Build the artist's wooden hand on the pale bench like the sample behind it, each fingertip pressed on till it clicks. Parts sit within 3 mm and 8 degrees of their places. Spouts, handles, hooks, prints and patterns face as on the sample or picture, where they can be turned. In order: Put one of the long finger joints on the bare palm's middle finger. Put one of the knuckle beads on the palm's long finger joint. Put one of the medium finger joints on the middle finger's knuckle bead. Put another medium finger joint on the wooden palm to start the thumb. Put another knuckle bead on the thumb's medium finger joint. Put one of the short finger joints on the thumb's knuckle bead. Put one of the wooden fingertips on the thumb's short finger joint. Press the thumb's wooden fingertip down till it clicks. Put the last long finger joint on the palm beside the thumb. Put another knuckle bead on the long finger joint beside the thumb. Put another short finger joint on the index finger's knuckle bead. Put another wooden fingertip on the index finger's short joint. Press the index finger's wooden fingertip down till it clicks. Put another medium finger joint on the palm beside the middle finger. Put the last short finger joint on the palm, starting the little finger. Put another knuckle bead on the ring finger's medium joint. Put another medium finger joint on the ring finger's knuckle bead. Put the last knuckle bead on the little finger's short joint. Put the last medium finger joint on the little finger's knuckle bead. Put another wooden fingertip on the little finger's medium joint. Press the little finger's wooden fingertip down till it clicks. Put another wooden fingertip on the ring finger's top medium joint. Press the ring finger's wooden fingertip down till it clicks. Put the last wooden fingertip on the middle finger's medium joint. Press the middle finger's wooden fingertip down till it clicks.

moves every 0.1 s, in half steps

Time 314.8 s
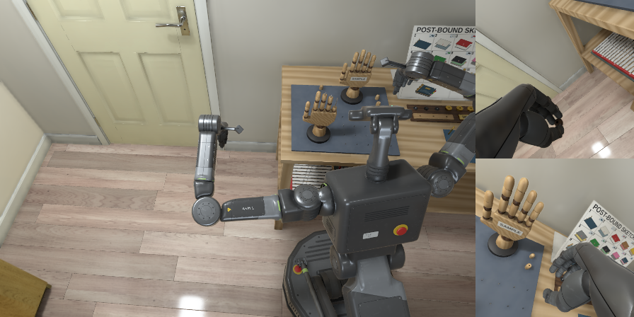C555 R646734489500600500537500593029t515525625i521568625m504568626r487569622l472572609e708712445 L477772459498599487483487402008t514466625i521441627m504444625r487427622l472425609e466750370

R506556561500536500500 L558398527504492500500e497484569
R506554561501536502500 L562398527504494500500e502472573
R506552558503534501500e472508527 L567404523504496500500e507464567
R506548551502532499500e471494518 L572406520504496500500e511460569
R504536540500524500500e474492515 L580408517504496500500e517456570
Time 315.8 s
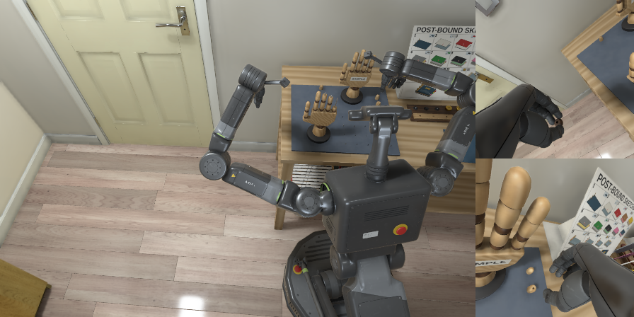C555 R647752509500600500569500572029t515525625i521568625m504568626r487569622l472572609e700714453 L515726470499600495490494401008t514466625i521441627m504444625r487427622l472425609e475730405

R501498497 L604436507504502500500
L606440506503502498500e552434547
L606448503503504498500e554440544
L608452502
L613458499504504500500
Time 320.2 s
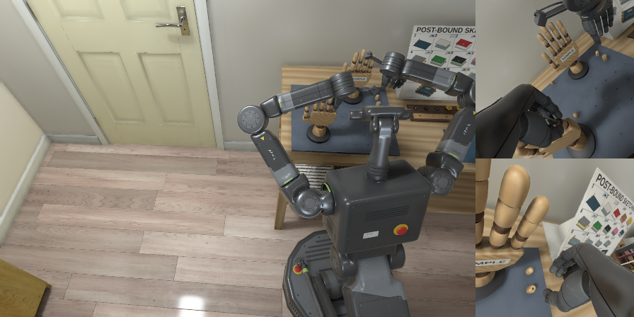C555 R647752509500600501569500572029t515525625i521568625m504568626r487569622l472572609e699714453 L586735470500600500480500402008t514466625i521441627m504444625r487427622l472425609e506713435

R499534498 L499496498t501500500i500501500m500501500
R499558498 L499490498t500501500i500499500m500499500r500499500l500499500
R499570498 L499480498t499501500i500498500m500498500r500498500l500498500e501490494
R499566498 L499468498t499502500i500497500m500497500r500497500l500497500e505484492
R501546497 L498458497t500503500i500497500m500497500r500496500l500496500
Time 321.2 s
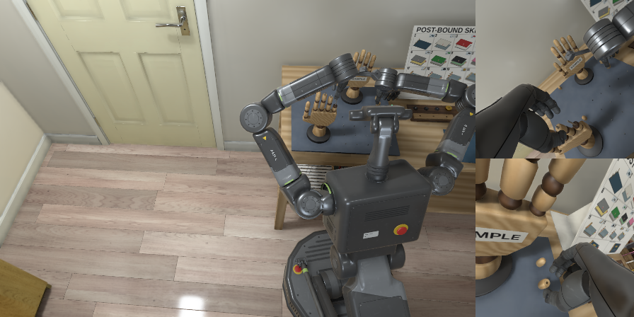C555 R647770508500600501569500572029t515525625i521568625m504568626r487569622l472572609e702721456 L582717469500600500478500403029t515475625i521431626m503431626r487418622l472416609e509706431

L420452490500514500500r500504500l500503500
L401462487500516500500r500505500l500504500e437522465
L392468484500518500500r500505500l500504500e435526461
L395474482500518500500r500505500l500504500e439530461
L395480482500518500500r500504500l500504500e446532464
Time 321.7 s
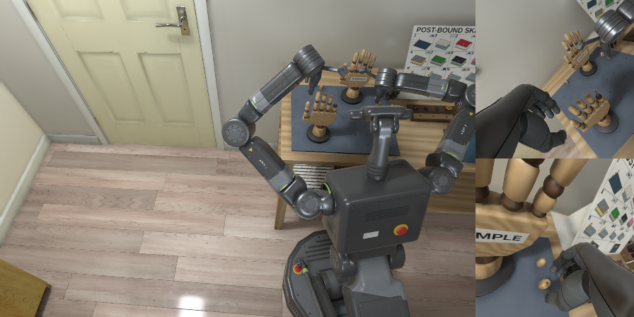C555 R647770508500600501569500572029t515525625i521568625m504568626r487569622l472572609e701721456 L557708466500600500463500407029t515475625i521431626m504431626r487425622l472422609e495711423

L394480483500516500500r500504500l500505500e450532463
L393480481500516500500r500504500l500505500e457530466
L400482481498516501500r500504500l500504500e464524466
L407484484498516501500l500503500e469512458
L428486487501512502500e477504465
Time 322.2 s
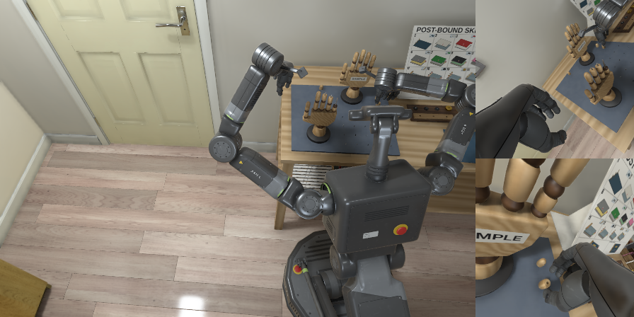C555 R647769508500600501569500572029t515525625i521568625m504568626r487569622l472572609e701721456 L531704462501600500451500413029t515475625i521431626m504431626r487431622l472428609e484717413

L453490490501508502500e486506478
L480494494
hold
hold
hold
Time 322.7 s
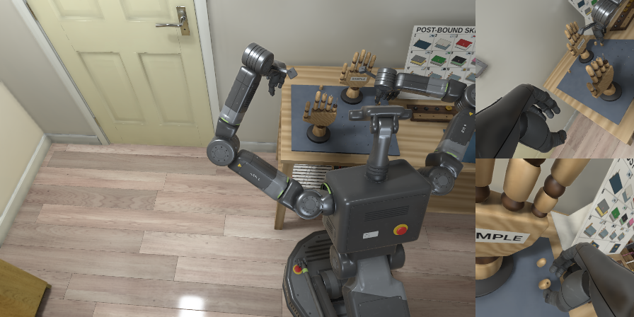C555 R647769509500600500569500572029t515525625i521568625m504568626r487569622l472572609e701721456 L526704462500600500449500414029t515475625i521431626m504431626r487431622l472429609e482718410

L501498497
L501498497
hold
L503498498
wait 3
R502512499
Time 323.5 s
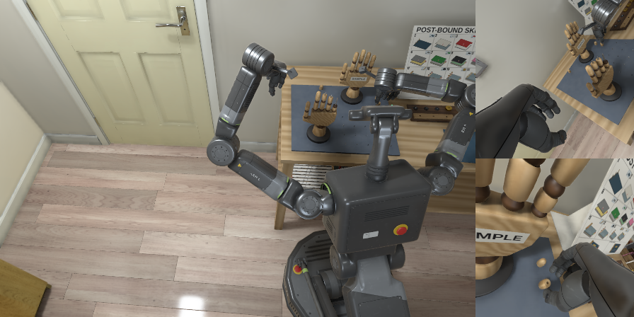C555 R647769508500600501569500572029t515525625i521568625m504568626r487569622l472572609e701721456 L527704462500600500449500414029t515475625i521431626m504431626r487431622l472429609e482718410

R503526498
R502534496498500501500
R501530497
R502518499
R502506499
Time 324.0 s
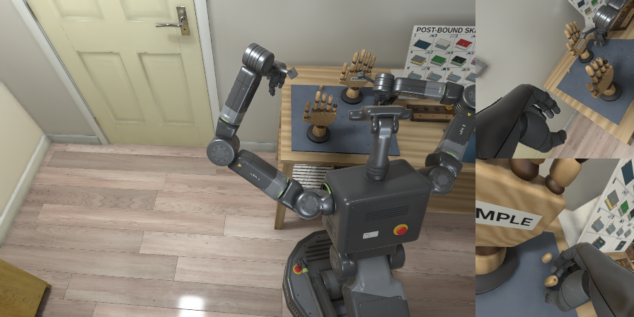C555 R647776508500600500569500572029t515525625i521568625m504568626r487569622l472572609e702724457 L527704462500600500449500414029t515475625i521431626m504431626r487431622l472429609e482718410

hold
R501498497
Rt501509500i501496500m499496500
Rt501508501m499496501
Rt501508500i501496500m499496501
Rt500506499i500496500m500496500
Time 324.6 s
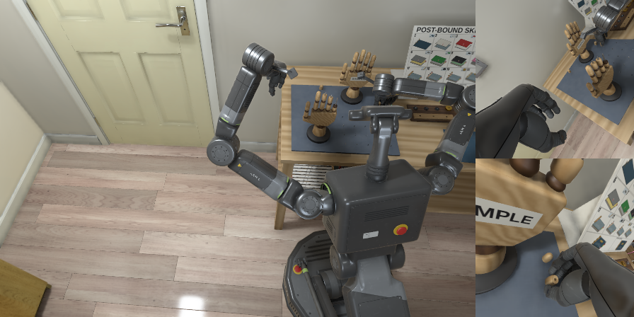C555 R647777508500600500569500572018t516532625i522565626m504565626r487569622l472572609e702724457 L527704462500600500449500414029t515475625i521431626m504431626r487431622l472429609e482718410

Rt500504499i500496500m500496500
Ri500496500m500495500
Rt500502500i500496500m500495500
Rt500505499m501495499
Rt500508498i499496500m501494498
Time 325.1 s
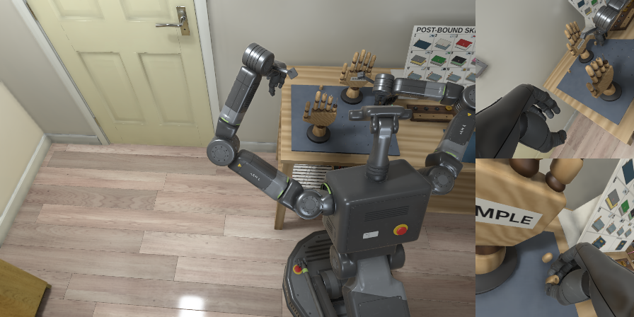C555 R647777508500600500569500572011t516534625i522560626m503560627r487569622l472572609e702724457 L527704462500600500449500414029t515475625i521431626m504431626r487431622l472429609e482718410

Rt500511497
Rt500511497i498496500
Rt499512497i499494499
hold
hold
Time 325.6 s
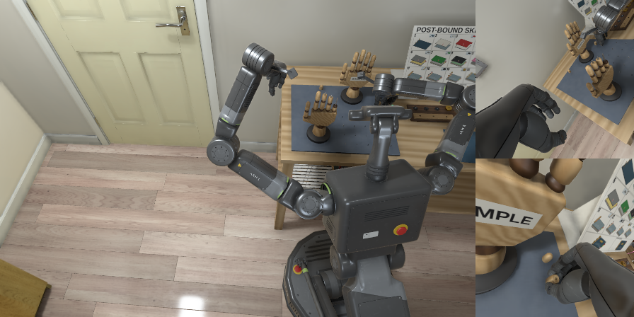C555 R647777508500600500569500572009t515536625i521560627m504559627r487569622l472572609e702724457 L527704462500600500449500414029t515475625i521431626m504431626r487431622l472429609e482718410

hold
hold
R503500498
hold
hold
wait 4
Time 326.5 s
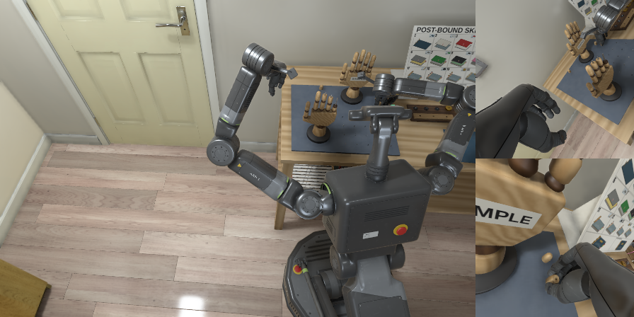C555 R647777508500600500569500572009t515536625i521560627m504559627r487569622l472572609e702724457 L526704462500600500449500414029t515475625i521431626m504431626r487431622l472429609e482718410

R502490499
R502480499
R498460497
R493442493500498500500
R476422482500492500500e481462493
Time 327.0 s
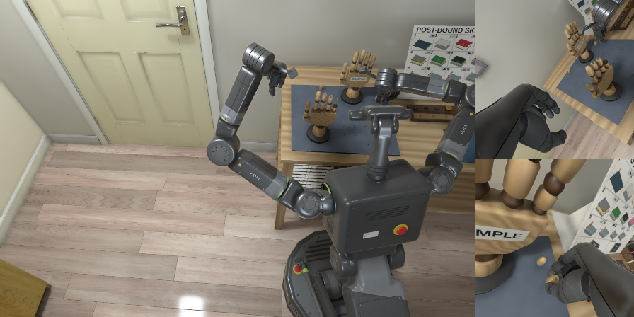C555 R646768508499600500569501573009t515536625i521560627m504560627r487569622l472572609e702721456 L527704462500600500449500414029t515475625i521431626m504431626r487431622l472429609e482718410

R458414472500488500500e474454493
R442414461502482499500 L501498497
R432422453500478500500
R427432449500478500500
R425434450500478500500
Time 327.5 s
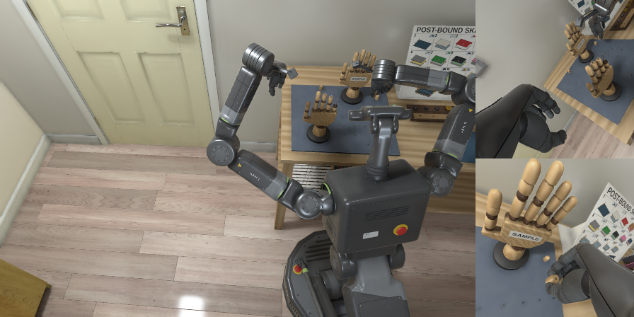C555 R630748497500600500556500583009t515536625i521560627m504560627r487569622l472572609e693710455 L527704461500600500449500414029t515475625i521431626m504431626r487431622l472429609e482718410

R423436450500476500500
R422436448500476500500
R423436447500476500500e444458491
R424436449500476500500e444458486
R423438450498476501500e442464487
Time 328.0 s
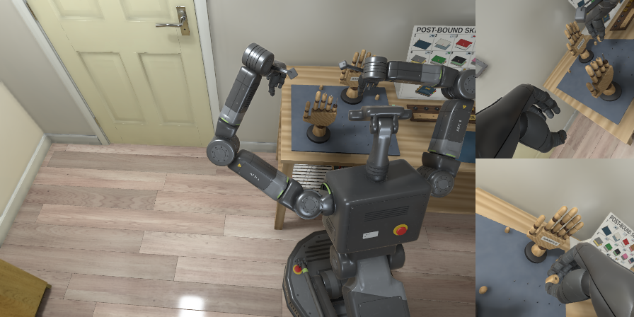C555 R610732484501600500536500593009t515536625i521560627m504560627r487569622l472572609e679699453 L527704461500600500449500414029t515475625i521431626m504431626r487431622l472429609e482718410

R420440449498476501500e438468488
R420442449501478502500
R422444448501478502500
R429454453501478502500
R440468462500482500500
